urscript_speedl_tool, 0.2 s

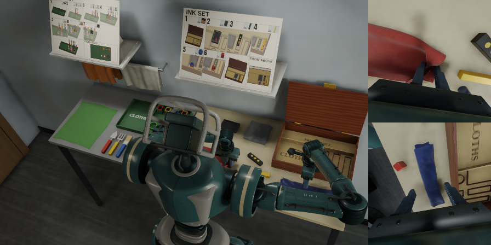R 323 1400 846, 0 100 0, 40 0 92, 73. L -6 1497 1019, 0 100 1, 90 1 -43, 24. Base. Camera 1512, -11 75 65, 99 15 0

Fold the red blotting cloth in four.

speedl(in_tool([0.000, 0.000, 0.000, 0.00, 0.00, 0.00]), a=5) # right
rq_move(86) # right
speedl(in_tool([0.002, 0.005, 0.007, 0.07, -0.01, 0.00]), a=5) # left
rq_move(199) # left
set_base([0.000, 0.000, 0.00])
